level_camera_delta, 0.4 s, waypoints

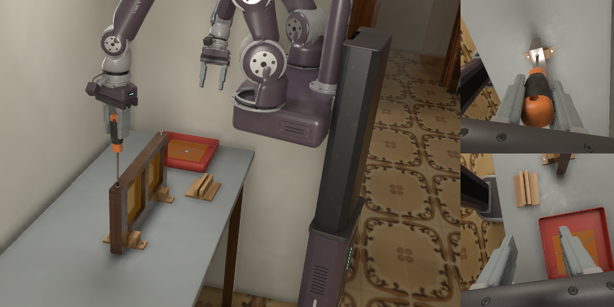R -17 615 1775, -9 91 -41, -98 0 21, 57. L -235 560 1227, -1 100 0, -81 0 59, 33. Base. Camera 928, 3 44 90, 100 -8 0

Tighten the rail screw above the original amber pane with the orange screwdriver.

R500500500 L500502500500527500467 B500500500
